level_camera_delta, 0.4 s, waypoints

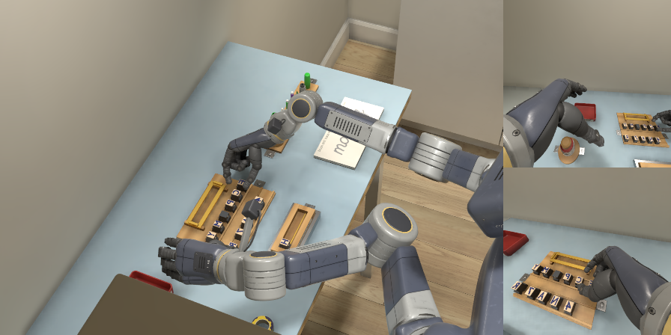R -125 1492 1206, -25 80 -55, -91 0 41, 15, tips 15 26 124, 16 68 126, 6 44 74, -10 40 66, -22 40 60. L -173 1254 861, -6 77 64, 99 13 -6, 96, tips 15 12 123, 21 -106 124, 4 -106 125, -13 -107 122, -28 -104 102. Camera 1545, -5 77 64, 100 6 0

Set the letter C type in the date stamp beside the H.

R498510493499500500499t500501500i499497499m500500500r500500500l500500500 L500500500500500500500
